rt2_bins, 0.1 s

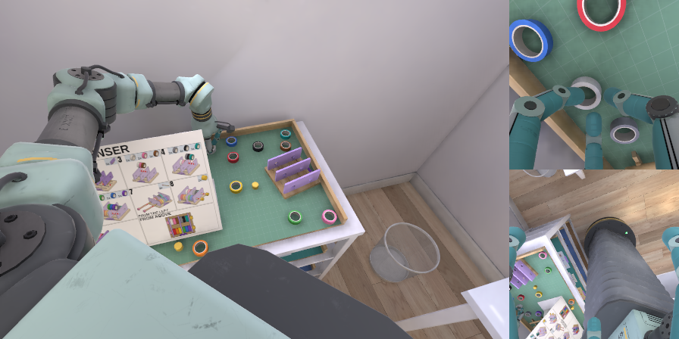R 334 -332 543, 0 0 -100, -99 11 0, 142, tips 0 -82 147, 71 41 147, -71 41 147. L 539 477 55, 8 7 -99, -72 -69 -11, 24, tips 0 20 147, 17 -10 146, -17 -10 146. Base. Head 29 52. Camera 91 37 685, 54 30 -79, 49 -87 0

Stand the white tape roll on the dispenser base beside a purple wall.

0 128 128 128 128 128 128 0 128 128 128 128 128 128 128 128 128 128 128 128 128 128 128 198 128 121 129 137 123 128 119 123 128 128 128 128 128 128
